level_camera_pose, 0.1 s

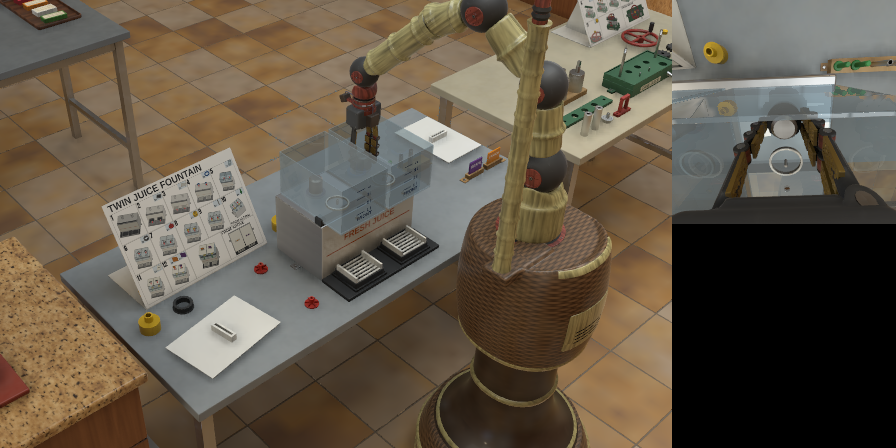R 88 1383 2124, 0 100 0, 74 0 67, 53. Base. Camera 1616, 1 61 79, 100 -1 0
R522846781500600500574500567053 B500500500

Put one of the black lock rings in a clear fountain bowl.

R522846781499600500585501552043
